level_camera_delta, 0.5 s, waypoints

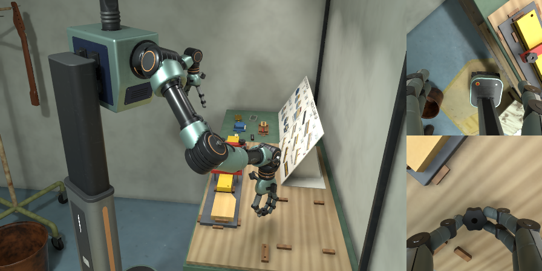R 222 854 1167, 0 100 0, 77 0 63, 27, tips 0 -23 145, 12 21 146, -12 20 146. L -51 667 1838, 0 100 0, 69 0 -72, 126, tips 0 75 145, 12 -74 147, -12 -74 147. Base. Camera 936, 0 42 91, 100 0 0

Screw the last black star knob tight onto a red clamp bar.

R500434512499400500484t500515495i500487496m500490497 L500500500500500500500
